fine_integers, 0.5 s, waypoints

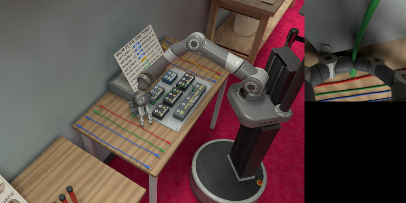R 701 -226 846, 29 25 -93, -47 88 9, 0, tips 0 -15 157, 30 118 163, 0 5 160, -30 107 170. Base. Camera 854 1009 2344, -14 -66 -74, -98 21 0
70100,-22556,84577,-6554,27084,2473,0,0,-1468,15695,3034,11763,16295,0,546,15970,-3034,10734,17046,0,0,0

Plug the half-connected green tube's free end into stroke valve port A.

69466,-22693,91270,-5713,27674,2004,8,0,231,14670,3034,10414,17210,0,-2121,13951,-3034,10643,17091,21,0,3
